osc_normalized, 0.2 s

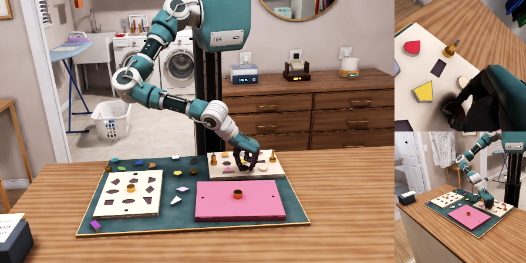R 455 -46 923, -1 0 -100, 26 96 -1, 9, tips 15 29 125, 16 60 125, 7 45 63, -10 43 56, -22 42 51. Base. Camera 1405 -462 1495, -89 24 -39, 27 96 -4

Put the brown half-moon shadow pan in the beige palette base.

[0.000, 0.000, 0.000, 0.000, 0.000, 0.000, 1.00, -0.003, -0.039, 0.013, -0.004, 0.037, 0.014, 0.000, 0.000, 0.000, 0.000, 0.000, 0.000, 0.000, 0.000, 0.000, 0.000, 0.000, 0.000]
